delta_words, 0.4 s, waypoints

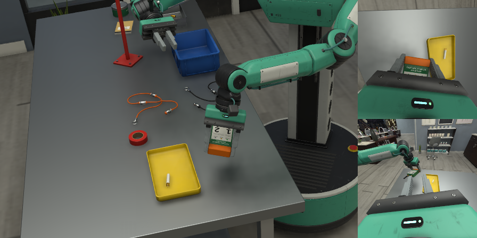R -115 788 1512, 35 22 -91, -91 -14 -38, 26. L 13 976 1216, -24 92 -31, -97 -20 15, 65. Camera 1077, -6 58 82, 99 11 0

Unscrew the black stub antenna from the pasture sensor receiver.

R right 21 down 5 near 60 tipaway 5 ccw 11 tipleft 9 L right 4 up 39 away 13 tipaway 10 ccw 26 tipleft 6 close 10
